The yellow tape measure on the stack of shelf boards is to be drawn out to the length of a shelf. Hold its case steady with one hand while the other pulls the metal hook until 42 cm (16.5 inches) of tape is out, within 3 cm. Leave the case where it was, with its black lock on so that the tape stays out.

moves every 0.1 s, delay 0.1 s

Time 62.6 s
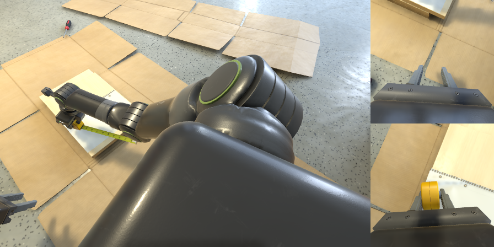C557 R383671364460591512529500596039e469611324 L374665286517591538592500460046e422618219

R501498507500519500500
R503499506500519500500
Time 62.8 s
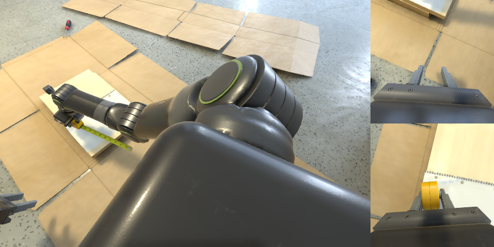C557 R382671367462590520546500589039e468610324 L374665286517591538592500460046e422618219

R504499505500518500500
R505498504500518500500
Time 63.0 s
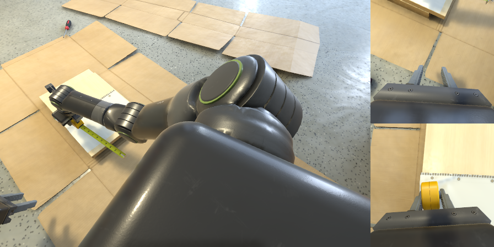C557 R383671368466591525559500581039e467610323 L374665286517591538592500460046e422618219

R506498502500519500500
R507498501500519500500
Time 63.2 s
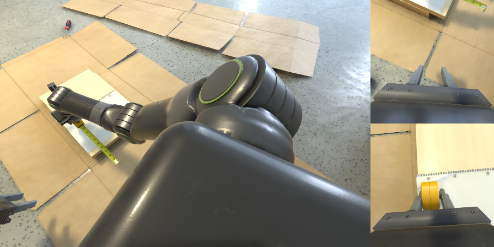C557 R384671369469591529570500572039e466609322 L374665286517591539592500460046e422618219

R508498500500518500500
R509498499501518500500
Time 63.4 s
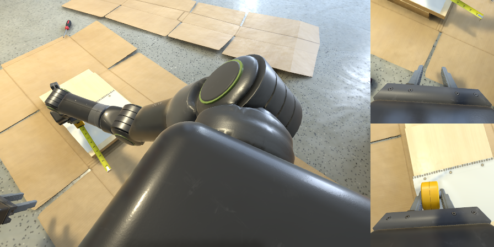C557 R385671370474591533579500561039e465609321 L374665286517591539592500460046e422618219

R511499497501519499500
R511498496500519500500
